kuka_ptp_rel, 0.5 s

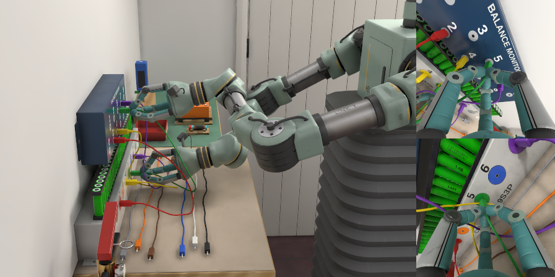R joints 59 14 -89 83 5 -82 -61, 692 -24 57, 97 1 -25, -25 0 -97, 0, tips 0 -7 145, 7 3 145, -8 4 146. L joints 70 9 -73 91 26 -97 -76, 707 -10 240, 97 1 -24, 24 0 97, 1, tips 0 8 145, 7 -4 146, -8 -5 145. Torso joints 420. Base. Camera 549 1194 635, -2 -93 -37, -100 2 0

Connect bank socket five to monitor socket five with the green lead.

R: PTP_REL {A1 1.27, A2 -0.86, A3 -0.54, A4 -4.10, A5 -0.24, A6 3.88, A7 -0.45}
R: GRIP(0.0)
R: SET_thumb({thumb_x 0.0, thumb_y -0.9, thumb_z 0.5})
R: SET_index({index_x 1.0, index_y 0.1, index_z 0.5})
R: SET_middle({middle_x -1.7, middle_y 0.5, middle_z 1.5})
L: PTP_REL {A1 1.20, A2 -0.14, A3 -0.91, A4 -4.15, A5 -0.92, A6 4.88, A7 -1.19}
L: GRIP(0.0)
L: SET_thumb({thumb_x 0.0, thumb_y 0.9, thumb_z 0.8})
L: SET_index({index_x 2.2, index_y -1.5, index_z 1.9})
L: SET_middle({middle_x -2.1, middle_y -0.5, middle_z 2.0})
SET_base({forward -0.4, left 0.0, turn_left 0.00})
